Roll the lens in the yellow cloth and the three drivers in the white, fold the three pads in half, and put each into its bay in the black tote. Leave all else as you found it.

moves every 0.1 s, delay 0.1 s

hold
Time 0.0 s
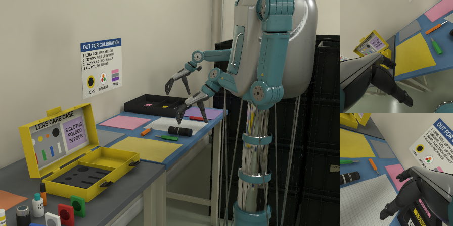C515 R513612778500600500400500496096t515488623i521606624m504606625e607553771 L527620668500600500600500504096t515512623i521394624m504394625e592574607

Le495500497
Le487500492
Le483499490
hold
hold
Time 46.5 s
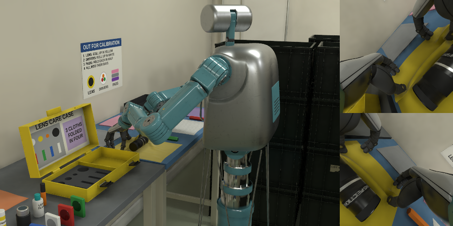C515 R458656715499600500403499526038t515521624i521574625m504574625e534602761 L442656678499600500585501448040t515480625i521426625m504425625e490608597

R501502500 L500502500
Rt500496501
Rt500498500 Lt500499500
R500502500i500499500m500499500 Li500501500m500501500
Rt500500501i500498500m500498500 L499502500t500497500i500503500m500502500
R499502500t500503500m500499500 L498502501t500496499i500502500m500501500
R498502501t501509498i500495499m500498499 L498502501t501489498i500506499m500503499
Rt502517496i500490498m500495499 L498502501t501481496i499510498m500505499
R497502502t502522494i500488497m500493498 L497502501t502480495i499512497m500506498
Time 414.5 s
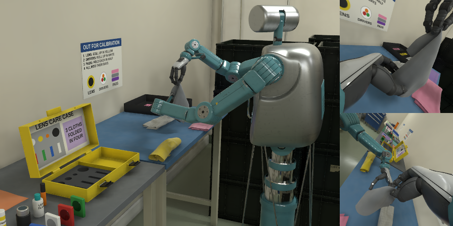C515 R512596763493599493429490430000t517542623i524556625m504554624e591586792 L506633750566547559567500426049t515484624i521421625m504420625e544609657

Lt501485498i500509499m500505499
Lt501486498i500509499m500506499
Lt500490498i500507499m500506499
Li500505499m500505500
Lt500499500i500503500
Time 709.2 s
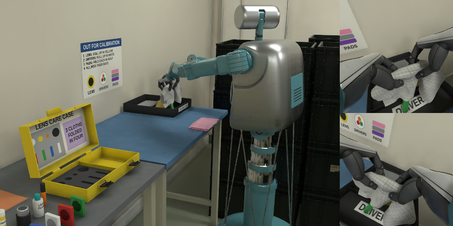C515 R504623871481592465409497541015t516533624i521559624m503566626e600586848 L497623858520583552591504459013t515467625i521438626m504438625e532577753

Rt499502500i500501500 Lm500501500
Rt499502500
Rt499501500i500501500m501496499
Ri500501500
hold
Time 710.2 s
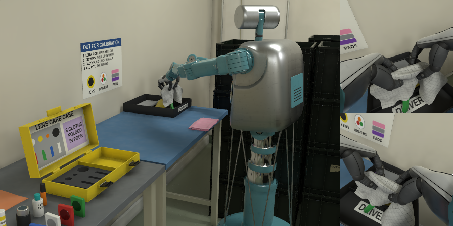C515 R504623871481592465409497541018t515530624i521561625m504564626e600586848 L498623858520583552591504459012t515466624i521439626m504439625e532577753

Rt500504499i500499500
Li500502500
Rt500499500
Ri500501500
Rm500501500
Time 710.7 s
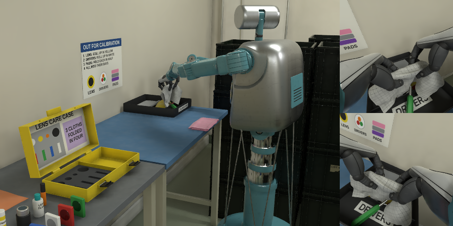C515 R504623871481592465409497541012t515534623i521560625m504561625e600586848 L498623858520583552591504459012t515466624i521439626m504439625e532577753

hold
Rt500499500
hold
hold
Rt500501500
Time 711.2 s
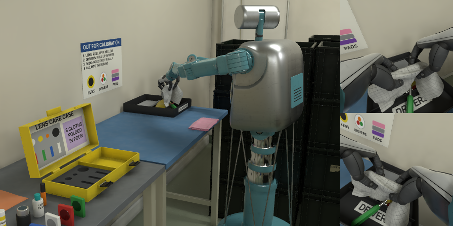C515 R504623871481592465409497541015t515532624i521561625m504562625e600586848 L497623858520583552591504459011t515466624i521439626m504439625e532577753

Rt501502500i500499500m500499500
hold
hold
hold
hold
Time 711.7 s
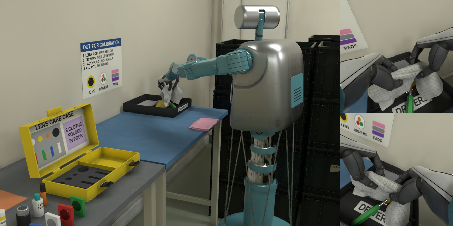C515 R504623871481592465409497541013t515534624i521560625m504562625e600586848 L497623858520583552591504459011t515466624i521439626m504439625e532577753

Rt500499500i500501500
Rm500501500
hold
hold
hold
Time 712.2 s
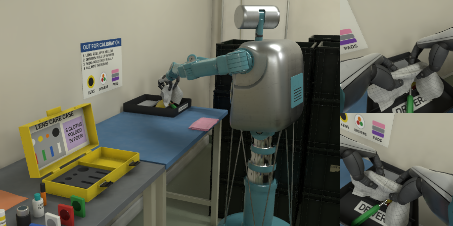C515 R504623871481592465409497541015t515532624i521561625m504562625e600586848 L497623858520583552591504459011t515466624i521439626m504439625e532577753

hold
Rt500501500
hold
hold
R500498499 L500498499
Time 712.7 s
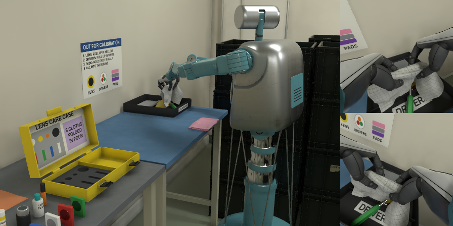C515 R504623871481592465409497541014t515533624i521561625m504562625e600586848 L497623858520583552591504459011t515466624i521439626m504439625e532577753

R501497499 L500496499
R501495498500501500500t500499500 L500495498500501500500
R501494498 L501494498
R501493497500501500500 L501493497
R502493497 L501493497500501500500
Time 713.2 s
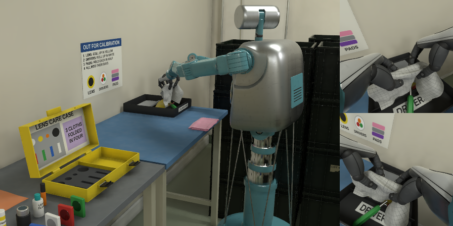C515 R504621870480592465409497542015t515532624i521561625m504562625e601586848 L498621857520583552591504459011t515466624i521439626m504439625e530576751

R502493497t500501500e505499505 L501492497
R501492497500501500500t500502500i500499500m500499500e505498505 L500492497500501500500
R501492497 L501492498e494492496
R501493497 L501493498500501500500e495491497
R502494498500501500500 L501493497e494494497
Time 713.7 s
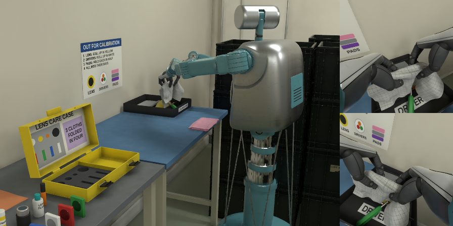C515 R505617869480592466410496543014t515533624i521561625m504562625e603586850 L498617855521583551590504457011t515466624i521440626m504439625e526574749

R501494498t501500500 L501495498e495494497
R501496498 L501496499500501499500
R501496499t500499500 L500497499
Ri500501500 L500497499
hold
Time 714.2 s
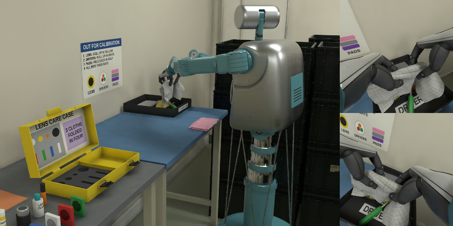C515 R506615868480592466410497544014t515533624i521561625m504562625e604586851 L498615855522583551590503456011t515466624i521440626m504439625e524572747

hold
hold
hold
hold
hold
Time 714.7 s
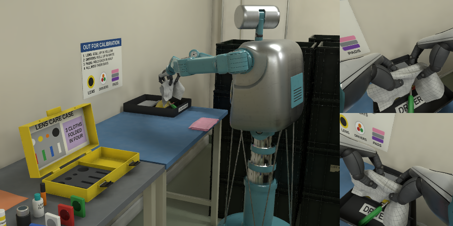C515 R505615868480592466410497544015t515532624i521562625m504562625e604586851 L498614854522583551590503456011t515466624i521440626m504439625e524572747

hold
hold
B500501500
L500500500 B499502501
B498503501
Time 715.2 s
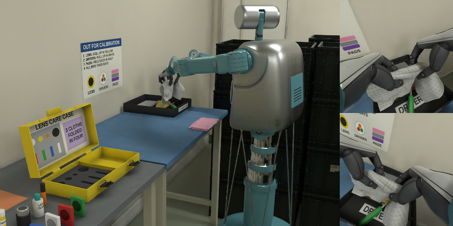C515 R505615868480592466410497544015t515532624i521562625m504562625e604586851 L498614854522583551590503456011t515466624i521440626m504439625e524572747

B498504501
B498504502
B498505503
B497506503
B497507502
